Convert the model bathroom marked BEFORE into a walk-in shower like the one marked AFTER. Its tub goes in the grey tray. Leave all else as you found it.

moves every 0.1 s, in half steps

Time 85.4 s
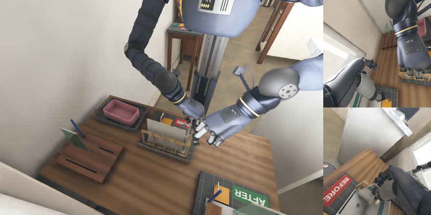C547 R525619342504600497596496474008t516533624i521556626m504556624r487553622l472553609e463580416 L531598309500600500597500523075t515498624i524408625m507409626r490459566l479461559e628517315

R490434499502508501500t500486500i499513499m500513500r501518500l500522500
R469438498500518500500t500490500i500514499m500514501
R445448498499528502500r500509500l501509499
R422462496502536501500m500505501r500505500
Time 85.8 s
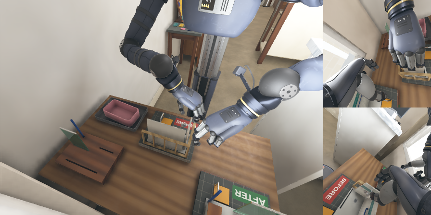C547 R519606341502600497592497462036t515521624i521572625m504571625r488571622l472574609e458576417 L531598309500600500597500523075t515498624i524408625m507409626r490459566l479461559e628517315

R410472495502538501500
R403484492500536500500
R401492492500536500500
R398498493502536501500e475492541
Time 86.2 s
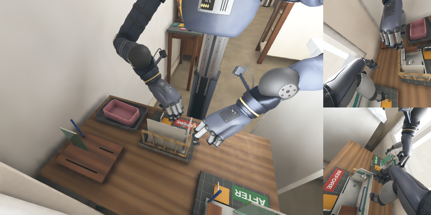C547 R499602340502600497579497438038t516521624i521573625m504573625r488574622l472576609e450574425 L531598309500600500597500523075t515498624i524408625m507409626r490459566l479461559e628517315

R394500492501536502500
R392504492501538502500
R392508492499538502500
R392510492500536500500
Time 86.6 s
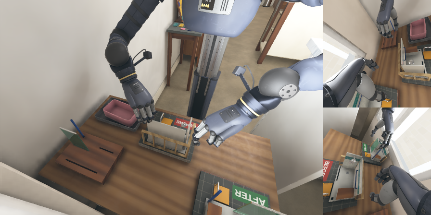C547 R476603338500600498559498419038t516521624i521573625m504573625r488574622l472576609e445572433 L531598309500600500597500523075t515498624i524408625m507409626r490459566l479461559e628517315

R394512492500536500500
R395512490502536501500
R394514492501536502500
R394514492499536502500
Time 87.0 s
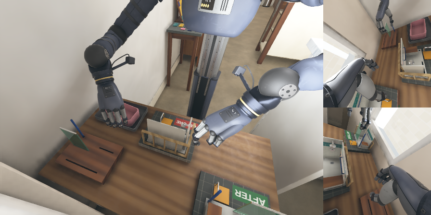C547 R453605336500600498535499406038t516521624i521573625m504573625r488574622l472576609e442569436 L531598309500600500597500523075t515498624i524408625m507409626r490459566l479461559e628517315

R398516493500538500500
R398516493502538501500
R400516494502536501500
R404516495499536502500
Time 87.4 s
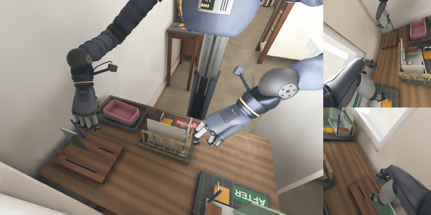C547 R434609335500600499512499401038t516521624i521573625m504573625r488574622l472576609e441568436 L531598309500600500597500523075t515498624i524408625m507409626r490459566l479461559e628517315

R406516494499538502500
R410516495499538502500
R414514496500536500500
R420512497500534500500
